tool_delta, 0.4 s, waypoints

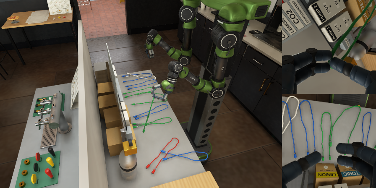R 63 878 1506, 5 98 -18, 43 -18 -88, 23, tips 0 -21 129, 12 20 130, -12 20 131. L 62 789 863, -81 54 -24, 58 67 -46, 0, tips 0 10 128, 12 -4 130, -12 -5 130. Base. Camera 1229, -1 66 75, 100 2 0

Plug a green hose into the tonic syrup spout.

R500500500500500500501t500500500i500500500m500500500 L515488498507504488500t500494496i500505497m500505497 B500500500
